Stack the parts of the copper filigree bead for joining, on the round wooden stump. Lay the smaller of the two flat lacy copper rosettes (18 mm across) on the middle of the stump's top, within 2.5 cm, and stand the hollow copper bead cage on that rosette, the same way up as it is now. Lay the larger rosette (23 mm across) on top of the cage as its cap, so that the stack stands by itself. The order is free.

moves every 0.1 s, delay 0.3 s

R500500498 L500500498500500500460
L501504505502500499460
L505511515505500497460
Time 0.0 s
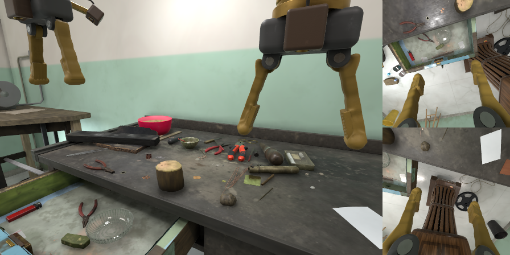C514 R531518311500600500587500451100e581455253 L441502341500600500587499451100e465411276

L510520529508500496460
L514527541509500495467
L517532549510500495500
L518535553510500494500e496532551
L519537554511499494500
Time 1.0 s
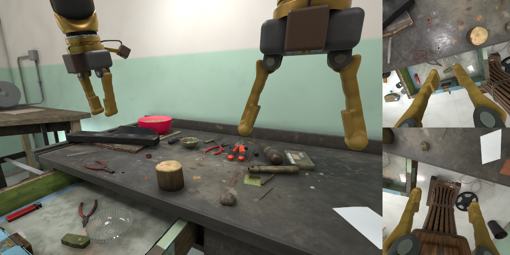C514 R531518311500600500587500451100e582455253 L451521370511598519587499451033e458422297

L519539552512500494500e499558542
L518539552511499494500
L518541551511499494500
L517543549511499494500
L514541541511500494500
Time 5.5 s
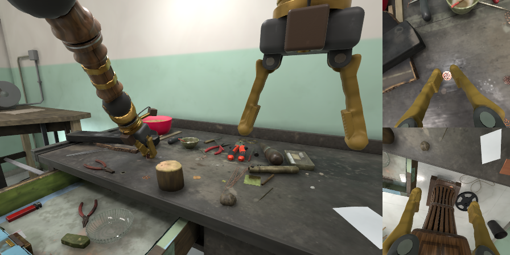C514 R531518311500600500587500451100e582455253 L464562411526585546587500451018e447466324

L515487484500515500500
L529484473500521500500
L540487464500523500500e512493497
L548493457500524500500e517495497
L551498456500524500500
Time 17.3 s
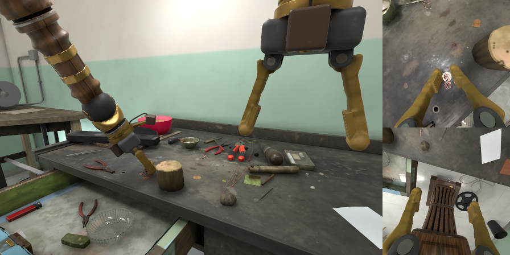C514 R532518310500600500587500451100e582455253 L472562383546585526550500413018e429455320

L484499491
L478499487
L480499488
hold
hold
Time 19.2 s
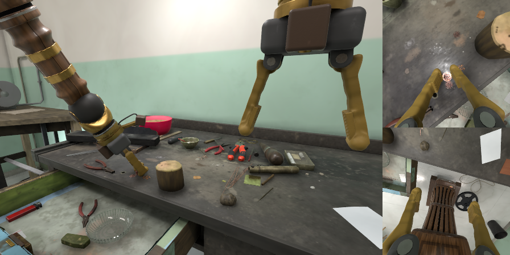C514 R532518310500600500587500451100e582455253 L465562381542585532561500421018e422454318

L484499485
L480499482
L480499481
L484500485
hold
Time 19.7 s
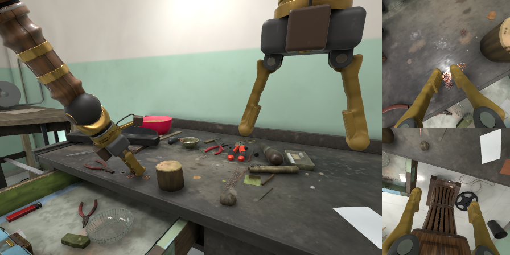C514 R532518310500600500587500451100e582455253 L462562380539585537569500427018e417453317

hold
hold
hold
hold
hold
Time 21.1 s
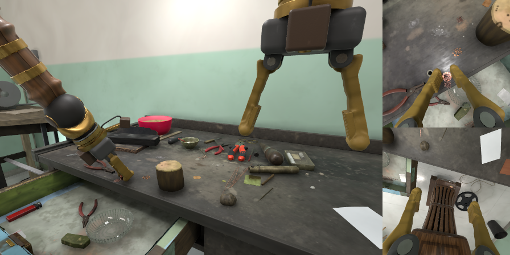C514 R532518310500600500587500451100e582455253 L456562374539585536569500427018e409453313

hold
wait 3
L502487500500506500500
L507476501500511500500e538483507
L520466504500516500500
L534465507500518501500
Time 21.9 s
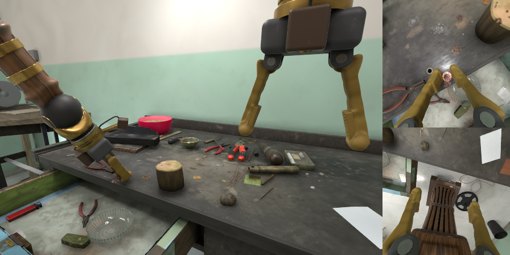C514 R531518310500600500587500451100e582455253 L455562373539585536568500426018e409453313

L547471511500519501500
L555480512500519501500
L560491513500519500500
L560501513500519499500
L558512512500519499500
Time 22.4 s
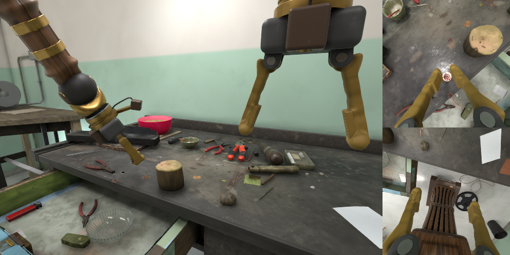C514 R532518310500600500587500451100e582455253 L469550377546585526549500413018e426444315

L553522511501519499500
L540528507501519499500
L525528504501518499500
L511520501501513500500
L502511499
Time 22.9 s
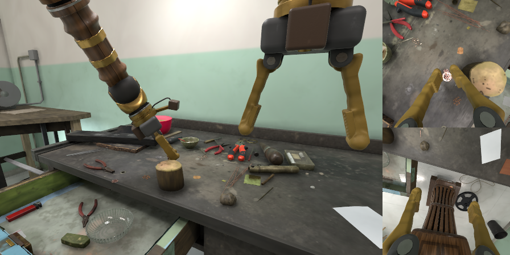C514 R532518310500600500587500451100e582455253 L491555383551585512524499403018e444455321

hold
hold
hold
hold
hold
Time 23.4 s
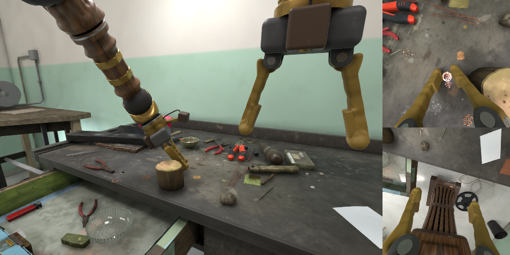C514 R531518310500600500587500451100e582455253 L494560384552585506512500401018e447462323

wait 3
L500501499
L500504499
L497504499
L492502498
L482500498e502515503
L473499498e497513503
L467499498
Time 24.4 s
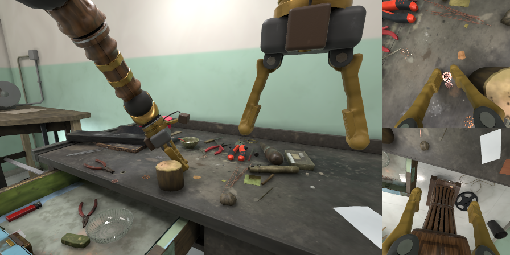C514 R532518310500600500587500451100e582455253 L494562384552585506512500401018e446463323

L466499498
L474498498
hold
hold
L497499498
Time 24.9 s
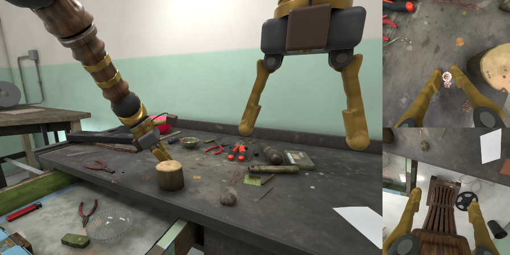C514 R531518310500600500587500451100e582455253 L484562384553585507512500401018e440462323

hold
hold
hold
hold
hold
L499499499500494500500
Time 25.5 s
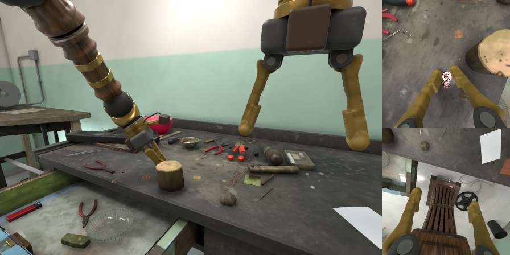C514 R532518310500600500587500451100e582455253 L482562384552585507512500401018e439462323

L500499500500489500500
L500499501500484500500
L500499502500483500500
L499499503500482500500
L498499503500483500500
L496499501500487500500
L492499499
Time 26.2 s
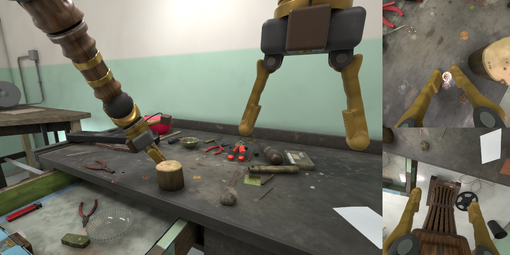C514 R532518310500600500587500451100e582455253 L482562385551585515528500404018e439460322

L483499497
L473499496
L466499496
L465499495
L473499496
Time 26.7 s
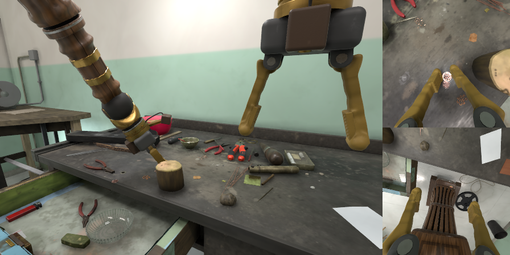C514 R532518310500600500587500451100e582455253 L480562385548585521541500409018e436458322

hold
hold
hold
hold
hold
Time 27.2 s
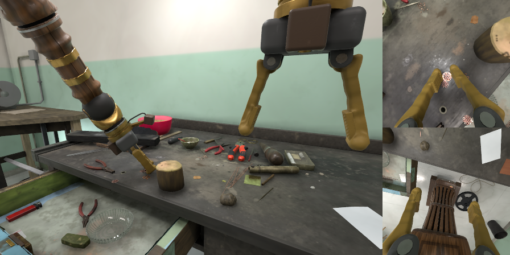C514 R532518310500600500587500451100e582455253 L470562384548585521541500409018e429457321

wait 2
L499498500501493500500
L499498503501486500500
L499498504500481500500
L498498506500478500500
L497499505500478500500
L495499505500477500500
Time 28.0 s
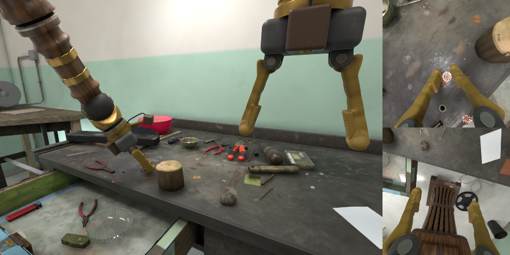C514 R532518310500600500587500451100e582455253 L470562385546585526548500412018e429456321

L494499504500477500500
L493499504500477500500
L493499504500478500500
L492500503500478501500
L491500501500477501500
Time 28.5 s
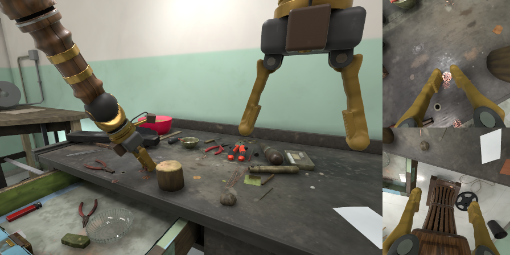C514 R532518310500600500587500451100e582455253 L469562388537585538572499431018e430455320

L490500500500478501500
L491500497500484500500
L492501493
L491501487
L490500481e492507501
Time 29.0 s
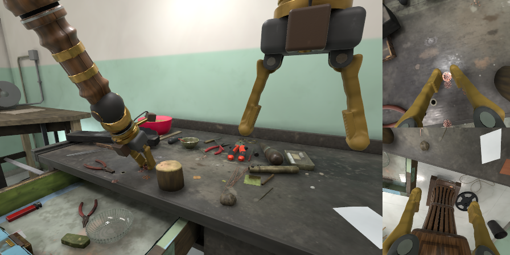C514 R532518310500600500587500451100e582455253 L467562390524585547589500455018e432453320

L488500477e486507500
L489500477e486507500
L491501482500500500500e497506502
L495500488e509504504
hold
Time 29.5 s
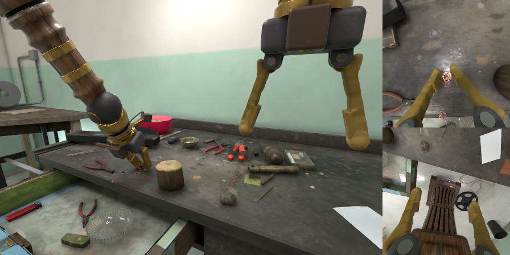C514 R531518310500600500587500451100e582455253 L464562385522585548592500460018e421454318

hold
hold
hold
hold
hold
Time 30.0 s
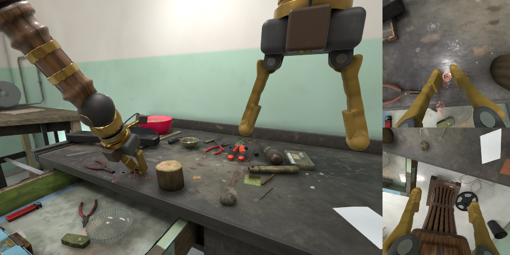C514 R532518310500600500587500451100e582455253 L463562382522585548591500460018e418454317

hold
L496501499500494501500
L495501501500489501500
L493501502500485500500
L492501501500484500500
L491500500500484500500
L490500499500484501500
L492500496500488501500
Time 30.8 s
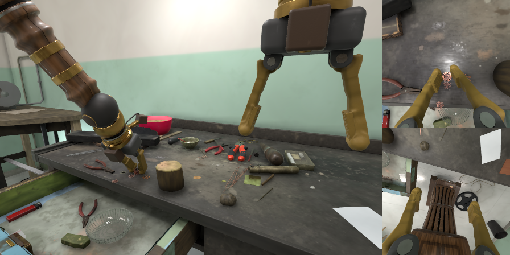C514 R532518310500600500587500451100e582455253 L462562383515585551596500472018e420455318

L494500492
L495500485
L495500479
L495500474e493507500
L495500473500500500500e493507500
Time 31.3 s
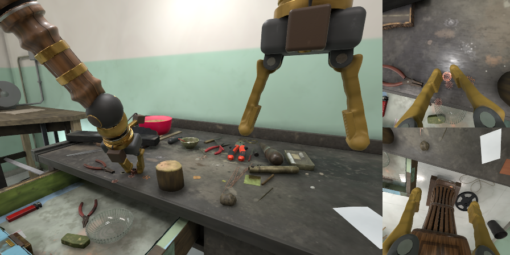C514 R531518310500600500587500451100e582455253 L460562383507585552599500486018e421454318

L496500480e498505501
L497499487e507504504
L498499494e512502505
Le515503506
hold
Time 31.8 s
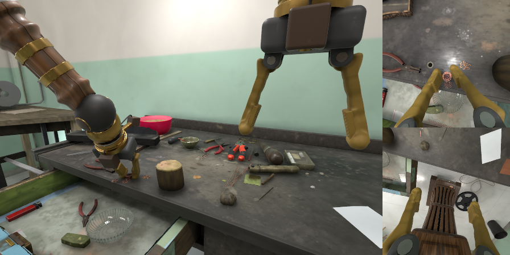C514 R532517310500600500587500451100e582455253 L459562374507585553599500486018e414455316

hold
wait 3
L497499495
L497499493
L497500493
L497500495
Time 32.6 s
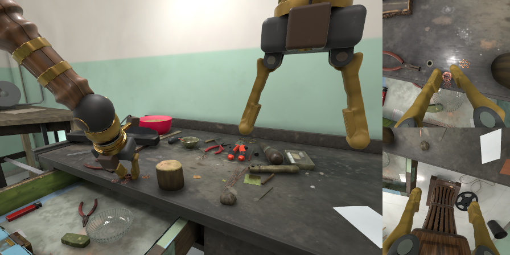C514 R532517310500600500587500451100e582455253 L459562374507585552599500486018e413455316

hold
hold
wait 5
L500498502500507500500
L502497507500514500500
L503497514500520500500
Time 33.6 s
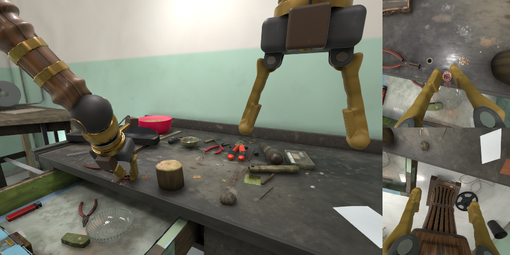C514 R532517310500600500587500451100e582455253 L458562373507585552599500486018e412455316

L503497518500522500500
L503499518500523500500
L502500514500522500500
L500501508500516500500
L499500502501509500514
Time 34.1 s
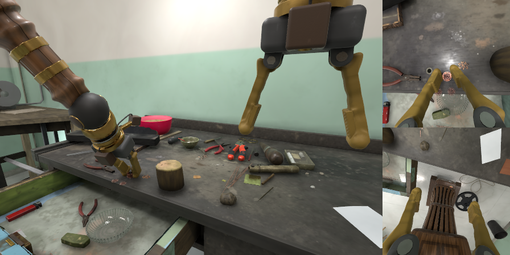C514 R532517310500600500587500451100e582455253 L460561378520585549593500463018e415453316

hold
hold
L497499498500500500500
hold
hold
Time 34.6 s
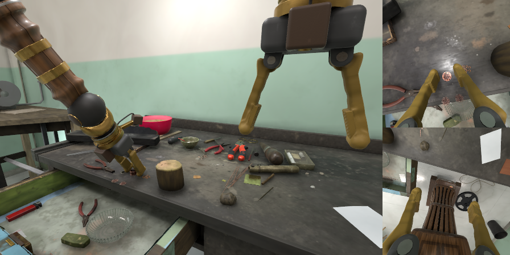C514 R531517310500600500587500451100e582455253 L460562381527585546587500450032e416454316

hold
L498497498502506504500
L498495498505513508503
L498491497507518511503
L496489496508520512500
L495488495508521512500
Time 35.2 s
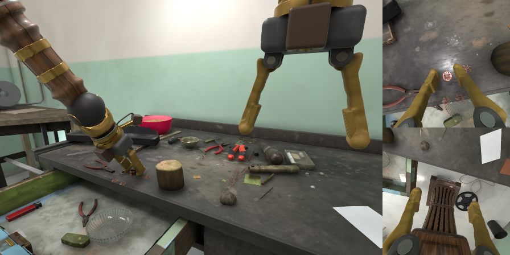C514 R531517310500600500587500451100e582455253 L460561381527585546585502448032e417453316

L494488494508522512500
L492489493507522512500
L492490492507521512500
L490491491508521512500
L490493490508521512500
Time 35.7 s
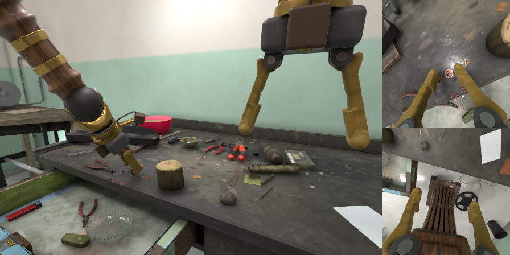C514 R532517310500600500587500451100e582455253 L459557380526584548565521427035e417448314

L489494490508521512500
L489495490508521512500
L489496490508521512500
L489498489508521512500
L489499489508522512500
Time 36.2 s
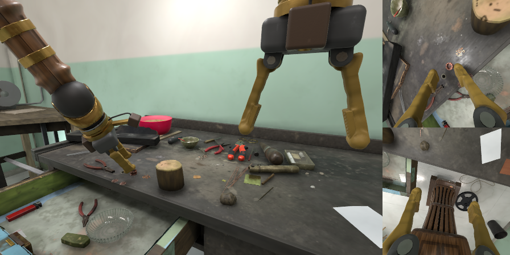C514 R531517310500600500587500451100e582455253 L456555377527583548537538415035e414445312

L489501489507522512500
L489502490507522513500
L489503490508521513500
L491505491508521512500
L492507491508521512500
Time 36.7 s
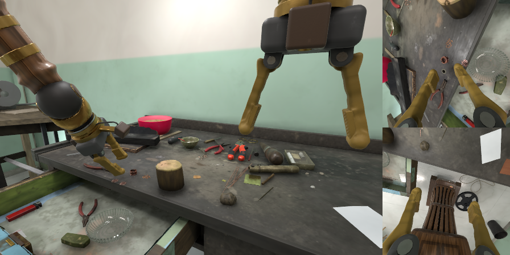C514 R532517310500600500587500451100e582455253 L453555373528583549503550414035e410445310

L493507494508521512500e504512509
L495506496507520511500
L497503497505515508500
L498501498
hold
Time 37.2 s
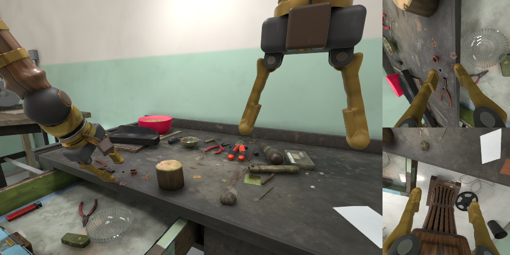C514 R532517310500600500587500451100e582454253 L450557370528582550470557423035e408446310

L499499499501501501500
hold
hold
hold
hold
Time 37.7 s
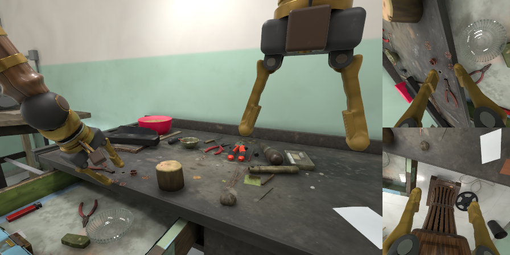C514 R531518310500600500587500451100e582455253 L450559370529582550459557429035e408447310

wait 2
L496505496504500498478
L495512494508500495500
L494518493510500494500
L496518496510500494500
L499512501
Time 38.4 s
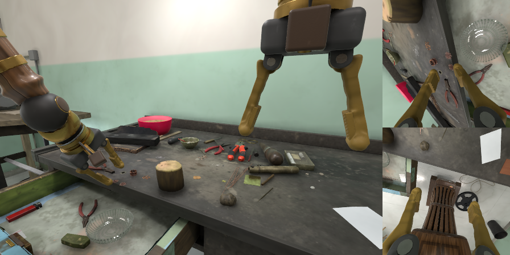C514 R532518310500600500587500451100e582455253 L450560369530580552460560431018e405450310

L502506505503500499500
L502502505495500503500
L502500503487500508500
L500499502481500511500
L500499501478500513500
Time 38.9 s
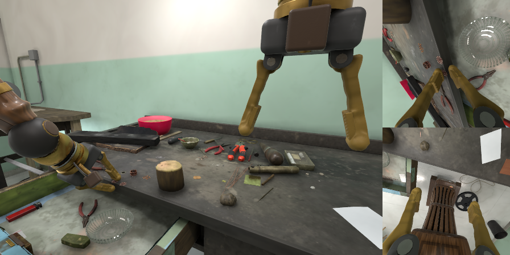C514 R531518310500600500587500451100e582455253 L450565370533575558463567435013e399459310

L499499500478500513500
L498498498479499513500
L498497497480499512500
L498497497481499512500
L498497497481500511500
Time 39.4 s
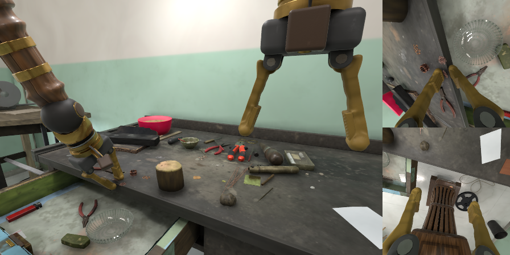C514 R531518310500600500587500451100e582455253 L450565371520592534454540421014e422447316

L499497497482500511500
L499498498487500508500e539520509
L499498498
hold
hold
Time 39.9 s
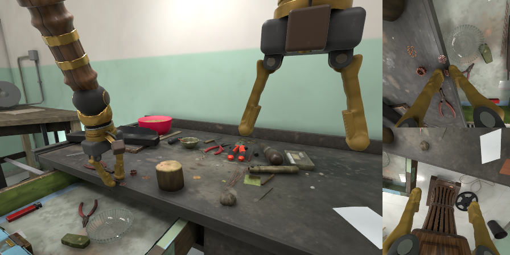C514 R531518310500600500587500451100e582455253 L450564370506599510450512414014e440447318

hold
L499499499500500500496
hold
hold
hold
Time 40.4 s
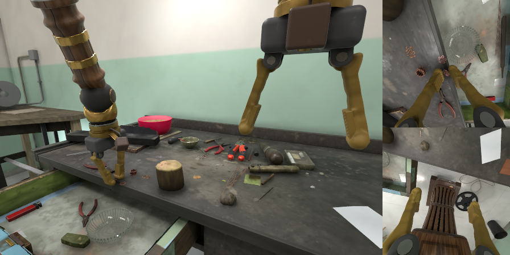C514 R532517310500600500587500451100e582455253 L450564370504600508451509414011e443447318

L499499499499500500500
L500499499496500502500
L501498500493500504500
L502498502493500505500
L502498503
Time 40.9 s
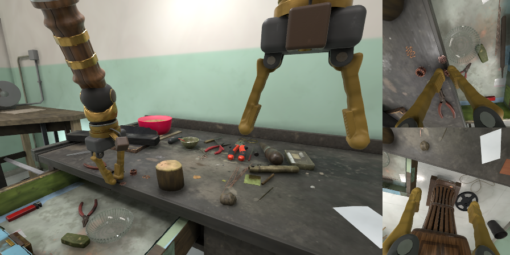C514 R531517310500600500587500451100e582455253 L450564370504600506451507413009e443448318

hold
hold
hold
hold
L499499499500500500492
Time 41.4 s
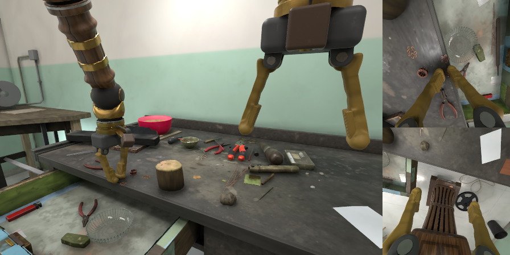C514 R531517310500600500587500451100e582455253 L450564371500600500450500413009e447450319

hold
hold
hold
hold
hold
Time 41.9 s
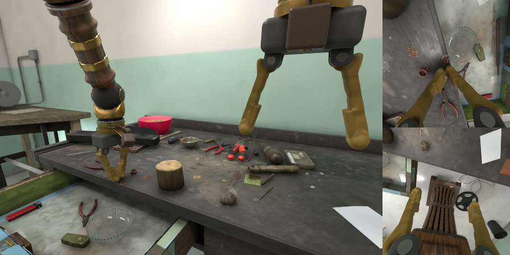C514 R532518310500600500587500451100e582455253 L451564372500600500450500413001e447450319

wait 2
L503486498506500496500
L508472496511500493500
L520458492516500491500
L533452487517500490500
L546455483517500490500
L556462480517500490500
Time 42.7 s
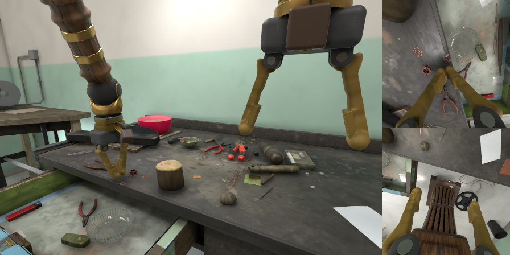C514 R531517310500600500587500451100e582455253 L453557371505599509451510414000e444443315

L562472479517500490500
L564480481517500490500
L557491488517500490500
L545499494516500490500
L527503498512500492500
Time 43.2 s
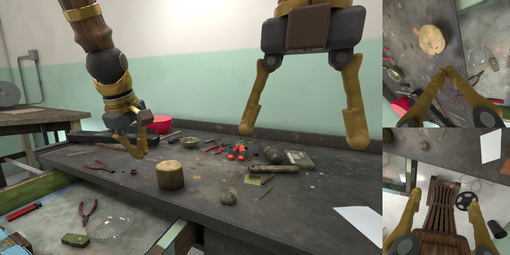C514 R532518310500600500587500451100e582455253 L475544365518593532454537419000e447428305

L513502499
hold
L501499499
hold
hold
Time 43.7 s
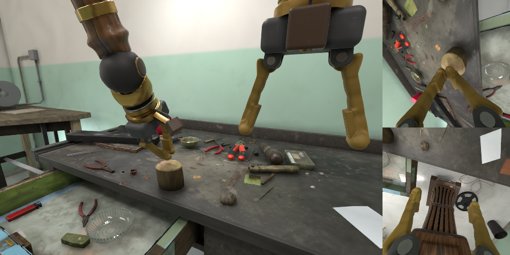C514 R531518310500600500587500451100e582455253 L486544363526585545458552426000e450429305

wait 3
L498505499
L498511499
L498513500501500500500
L499510500
L499505499
L499502498500500500510
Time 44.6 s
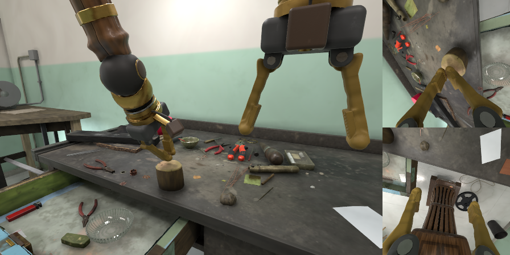C514 R532518310500600500587500451100e582455253 L486546364526585546458553426000e449431307

hold
L499500499500500500505
L497502496
L497501496
L496498494e502508506
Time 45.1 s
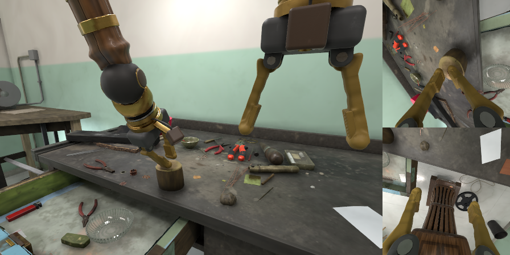C514 R532517310500600500587500451100e582455253 L487547364527584546458554427016e450432308

L495498493
L495499492
L494498491
L494495490
L494491491
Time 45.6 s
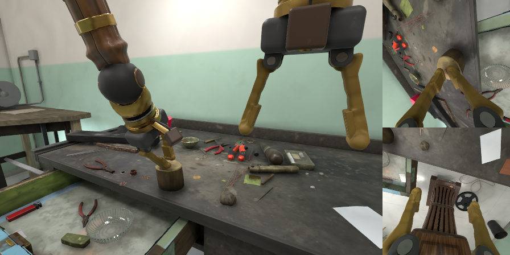C514 R531518310500600500587500451100e582455253 L486548362526585546458553426007e448432308

L495492493
hold
L498498497
hold
hold
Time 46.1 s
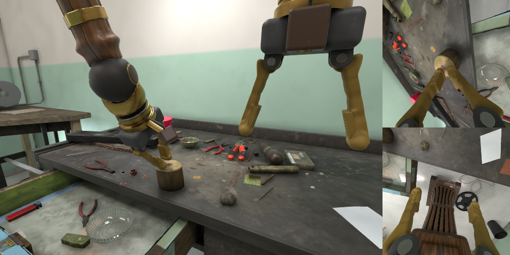C514 R532518310500600500587500451100e582455253 L484546359527585546458553426007e446430307

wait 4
L488499494
L475500491501500499527
L458506495502500499500
L446513505
L440521515502500499500
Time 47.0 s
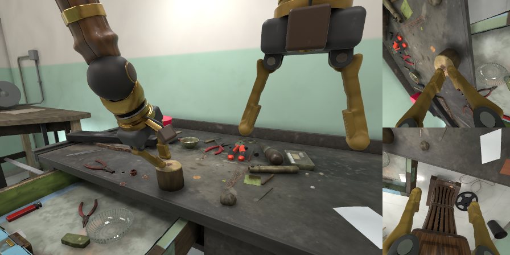C514 R532518310500600500587500451100e582455253 L483546359526585546458553426007e446429306

L441526521502500499500
L451528520503500499500
L464527516
L479518509
L489509504
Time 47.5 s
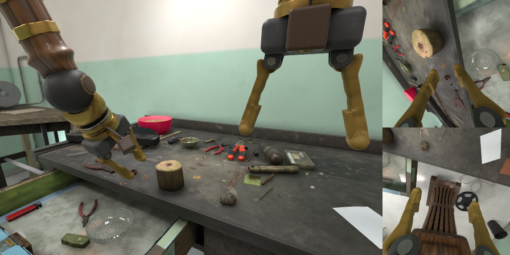C514 R532518310500600500587500451100e582455253 L465551361528583548459555428034e425436309

hold
hold
hold
L499499499
hold
